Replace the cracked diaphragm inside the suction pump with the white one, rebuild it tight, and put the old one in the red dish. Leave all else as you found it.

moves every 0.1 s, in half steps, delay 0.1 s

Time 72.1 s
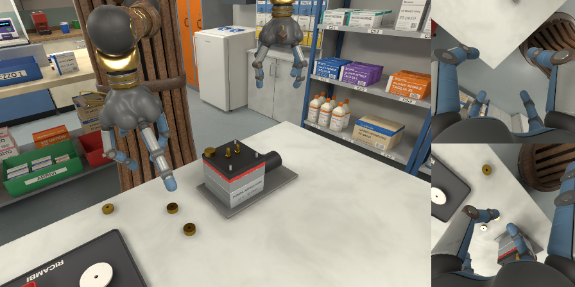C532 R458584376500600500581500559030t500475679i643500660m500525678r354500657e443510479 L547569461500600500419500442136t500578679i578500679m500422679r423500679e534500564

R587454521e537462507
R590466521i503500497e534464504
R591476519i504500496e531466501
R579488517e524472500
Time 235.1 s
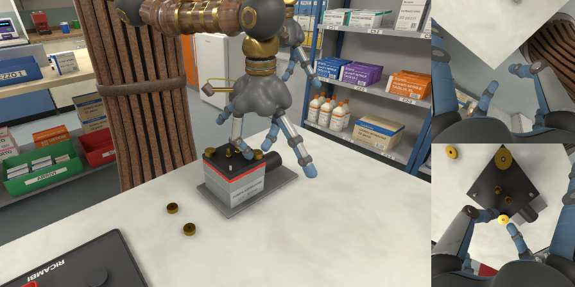C532 R520584378500600500581500559030t500475679i646500657m500525679r354500657e444509450 L548569460500600500419500441039t500530679i644500660m500471679r354500658e537498564

R497498503
hold
hold
hold
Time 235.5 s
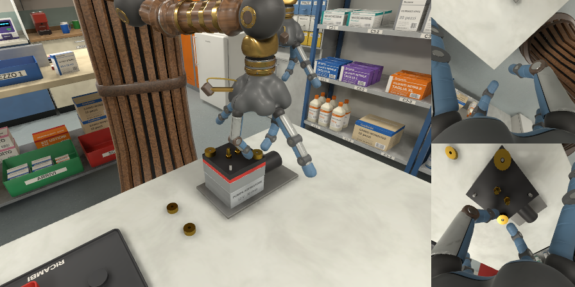C532 R520584378500600500581500559030t500475679i646500657m500525679r354500657e443510450 L548569460500600500419500441039t500530679i644500660m500471679r354500658e537498564

R473498514
R458498517
R485500478
R527498437
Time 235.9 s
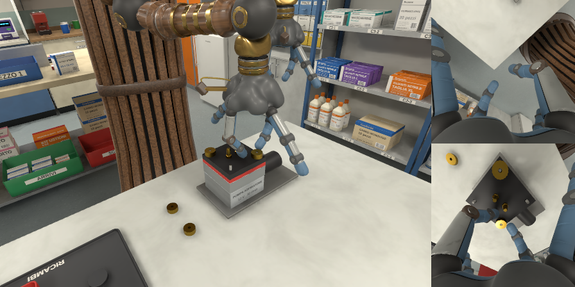C532 R516584380500600500581500559030t500475679i646500657m500525679r354500657e440513453 L548569460500600500419500441039t500530679i644500660m500471679r354500658e537498564

R551498461
R551502511m494495499
R514500566m497498499e499514547
R470494585m499499500e467550579
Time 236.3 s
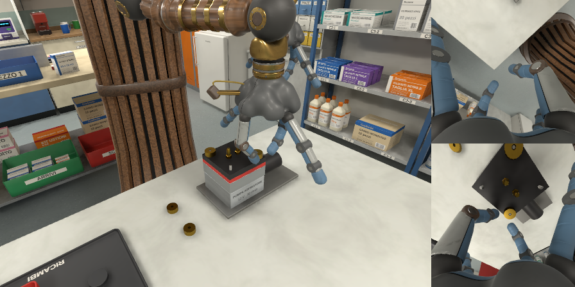C532 R524584375500600501581500559031t500475679i646500657m501526679r354500657e447505444 L548569460500600500419500441039t500530679i644500660m500471679r354500658e537498564

R443498553
R446506495t500503499
R486502437t500501500
R528502418
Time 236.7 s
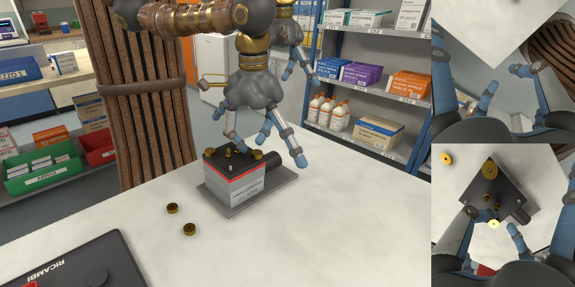C532 R516583383500600499581500559031t500475679i646500657m500525679r354500657e440514454 L548569461500600500419500441039t500530679i644500660m500471679r354500658e537498564

R547500454
R538502509
R502496564e494520549
R464494585e466552578
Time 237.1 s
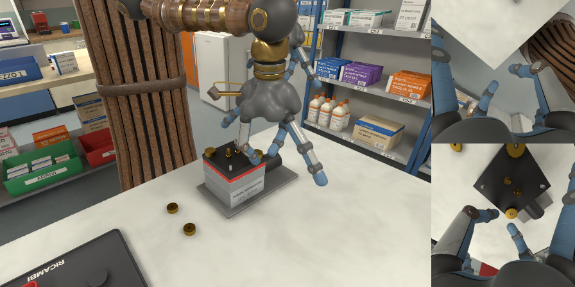C532 R524585374499600501581500559031t500475679i646500657m500525679r354500657e447505444 L548570459500600500419500441039t500530679i644500660m500471679r354500658e537498563

R446498550
R453504497
R493502442
R532502419
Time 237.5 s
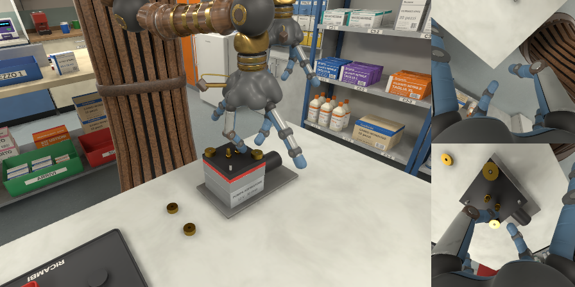C532 R516584382500600499581500559030t500475679i646500657m500525679r354500657e441512451 L548569461500600500419500441039t500530679i644500660m500471679r354500658e537498564

R549498455
R538500506
R500498562e492520548
R464494585e464552579
